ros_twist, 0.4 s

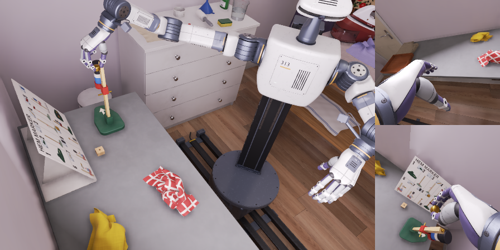R 496 -699 370, 2 1 -100, 83 -55 1, 16, tips 15 30 124, 24 60 126, 6 61 125, -10 43 56, -22 42 51. L 596 142 287, -6 -33 -94, -99 16 0, 96, tips 15 12 123, 21 -106 124, 4 -106 125, -13 -107 122, -28 -104 102. Base. Camera 1238 -129 991, -69 -18 -70, -35 93 10

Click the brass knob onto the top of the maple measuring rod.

right_twist: {linear: {x: -0.125, y: -0.053, z: 0.018}, angular: {x: 0.00, y: -0.01, z: -0.08}}
right_gripper: {position: 0.001}
right_thumb: {thumb_x: 0.000, thumb_y: 0.000, thumb_z: 0.000}
right_index: {index_x: 0.000, index_y: 0.000, index_z: 0.000}
right_middle: {middle_x: 0.000, middle_y: 0.000, middle_z: 0.000}
right_ring: {ring_x: 0.000, ring_y: 0.000, ring_z: 0.000}
right_little: {little_x: 0.000, little_y: 0.000, little_z: 0.000}
left_twist: {linear: {x: 0.000, y: 0.000, z: 0.000}, angular: {x: 0.00, y: 0.00, z: 0.00}}
left_gripper: {position: 0.096}
left_thumb: {thumb_x: 0.000, thumb_y: 0.000, thumb_z: 0.000}
left_index: {index_x: 0.000, index_y: 0.000, index_z: 0.000}
left_middle: {middle_x: 0.000, middle_y: 0.000, middle_z: 0.000}
left_ring: {ring_x: 0.000, ring_y: 0.000, ring_z: 0.000}
left_little: {little_x: 0.000, little_y: 0.000, little_z: 0.000}
cmd_vel: {linear: {x: 0.000, y: 0.000}, angular: {z: 0.000}}
